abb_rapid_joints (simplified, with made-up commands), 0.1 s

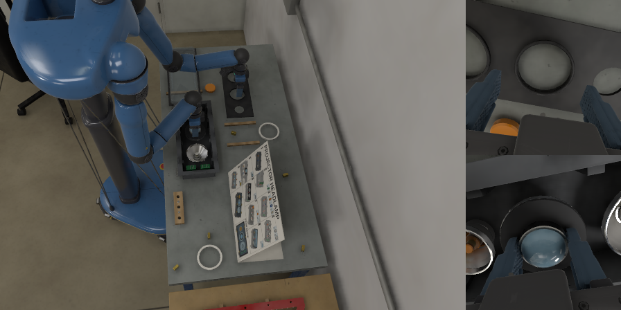R joints -44 -11 113 0 -103 44, 287 -17 74, 0 0 -100, 0 -100 0, 53. L joints 1 15 82 -2 -97 -2, 528 233 65, 0 3 -100, -1 -100 -3, 94. Torso joints 784. Base. Camera 246 -1055 1587, 11 50 -86, 99 -13 6
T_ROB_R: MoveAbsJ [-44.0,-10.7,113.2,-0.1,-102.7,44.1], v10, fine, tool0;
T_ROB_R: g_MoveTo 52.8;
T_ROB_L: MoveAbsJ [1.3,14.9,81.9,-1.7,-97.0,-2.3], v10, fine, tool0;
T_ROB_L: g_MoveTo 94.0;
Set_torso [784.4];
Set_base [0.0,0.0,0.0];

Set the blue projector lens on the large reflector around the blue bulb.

T_ROB_R: g_MoveTo 42.8;
T_ROB_L: MoveAbsJ [1.6,14.9,81.0,-1.2,-95.9,-2.8], v40, fine, tool0;
Set_base [0.0,0.1,0.0];
